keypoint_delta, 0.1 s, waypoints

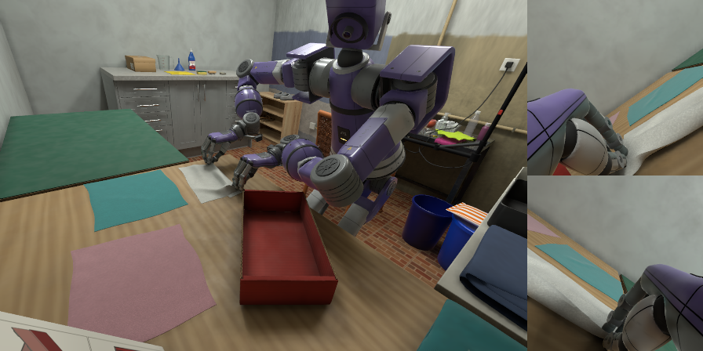R -167 384 818, -40 87 -30, -69 -50 -52, 0, tips 13 38 124, 21 50 125, 4 52 126, -13 50 122. L -49 381 657, -47 81 -35, 64 59 49, 0, tips 16 -43 124, 22 -52 126, 3 -53 126, -13 -50 122. Base. Camera 406, 4 46 89, 100 -8 0

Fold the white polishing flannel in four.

R499500500510506506493494494t502489500i499515501m500512500r500518501 L500500500508507505493494494t499516500i501485500m500489498r500481500 B499500500
